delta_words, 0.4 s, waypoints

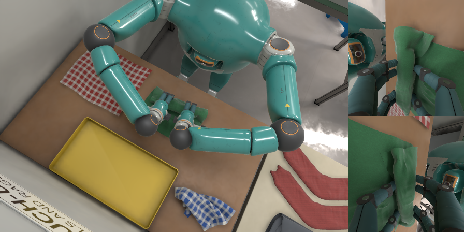R 27 830 332, 29 74 61, 26 -68 69, 34, tips 0 -26 146, 12 25 147, -12 25 147. L 111 833 297, 20 75 63, -28 66 -70, 34, tips 0 26 145, 12 -25 146, -12 -25 147. Base. Camera 1669, 6 95 32, 100 -7 0

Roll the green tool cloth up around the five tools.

R left 3 up 2 near 7 tipaway 12 tipright 5 open 1i500500500m500500500 L left 3 up 3 near 7 tipaway 13 tipright 5 close 1t500500500i500500500m500500500 B500500500
